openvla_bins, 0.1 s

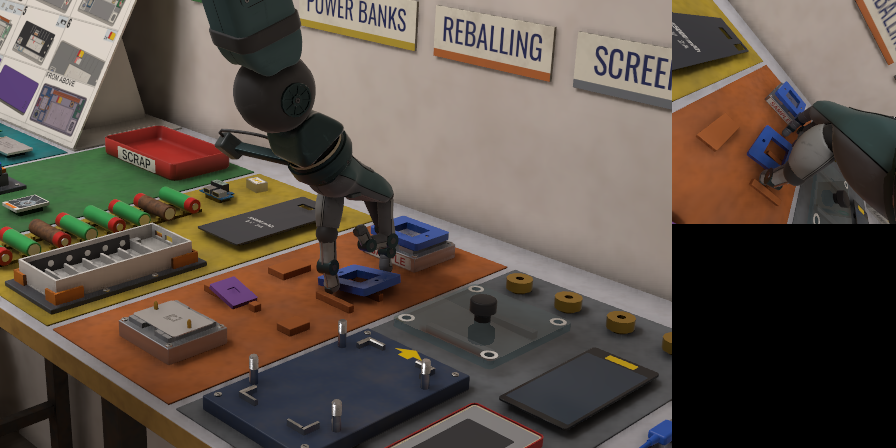R 25 48 1175, 5 96 28, 72 -23 65, 42, tips 16 7 125, 16 86 126, 6 43 74. Base. Camera 480, 2 -94 -35

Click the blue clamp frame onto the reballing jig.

128 128 128 128 128 128 113 128 128 128 128 128 128 128 128 128 128 128 128
